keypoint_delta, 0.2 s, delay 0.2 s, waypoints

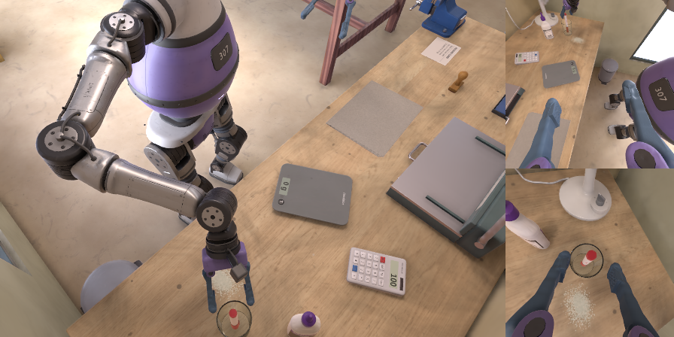R -42 772 182, 11 78 -62, -98 -1 -19, 63. L 191 566 837, -45 64 -62, -89 -27 36, 100. Camera 1778, 0 83 55, 100 -1 0

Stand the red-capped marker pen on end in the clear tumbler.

R490450545526500505473500495 L500500500
